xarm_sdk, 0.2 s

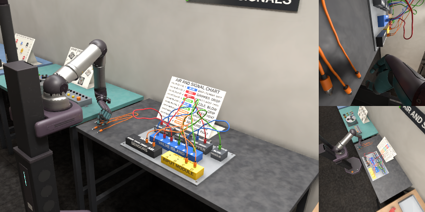R 377 85 858, -67 -11 -73, 16 -99 0, 13, tips 15 27 124, 15 67 125, 6 43 74, -10 40 66, -22 39 60. Base. Camera -660 -1316 1726, 68 61 -40, 67 -74 2
arm.set_servo_cartesian([376.9, 84.9, 857.7, 179.9, 42.8, 9.3])
arm.set_gripper_position(112)
arm.move_thumb(15.1, 27.3, 123.9)
arm.move_index(15.0, 66.5, 125.4)
arm.move_middle(6.4, 43.4, 74.3)
arm.move_ring(-9.7, 40.3, 66.0)
arm.move_little(-21.6, 38.7, 59.6)
base.move(0.0, 0.0, 0.0)

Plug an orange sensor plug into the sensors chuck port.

arm.set_servo_cartesian([376.8, 84.6, 840.1, 179.7, 47.9, 8.6])
arm.set_gripper_position(44)
arm.move_thumb(15.1, 30.8, 123.4)
arm.move_index(15.5, 61.1, 124.0)
arm.move_middle(6.3, 43.7, 74.0)
arm.move_ring(-9.7, 40.3, 65.8)
arm.move_little(-21.5, 38.8, 59.8)
base.move(0.1, -0.1, 0.0)
